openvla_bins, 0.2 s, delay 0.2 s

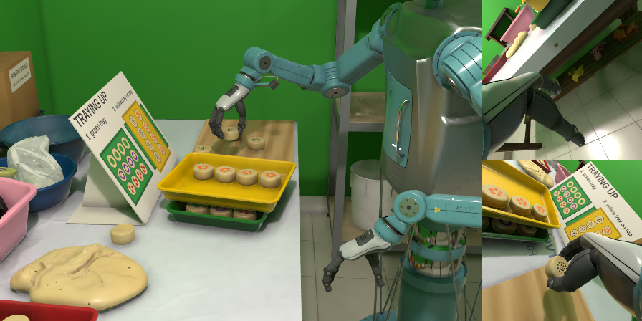R -32 -81 1665, 1 92 39, -88 19 -44, 44, tips 15 16 124, 21 75 125, 4 75 126. L 252 271 1286, 1 92 39, 100 -3 3, 96, tips 15 12 123, 21 -106 124, 4 -106 125. Base. Camera 1449, -1 -92 -39

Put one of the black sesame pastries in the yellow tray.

136 140 95 128 128 128 75 128 128 128 128 128 128 128 128 128 128 128 128 128 128 128 255 128 128 128 128 128 128 128 128 128 128 128 128
